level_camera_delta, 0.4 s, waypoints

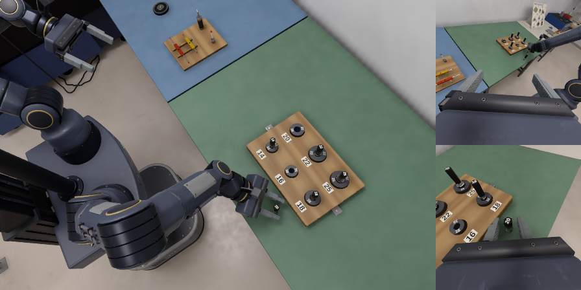R 55 874 147, 72 64 -27, -35 0 -94, 38. L -414 615 541, 82 49 -30, -22 -22 -95, 110. Base. Camera 925, -12 92 37, 99 13 0

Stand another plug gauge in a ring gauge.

R500500500500500500462 L500500500 B500500500
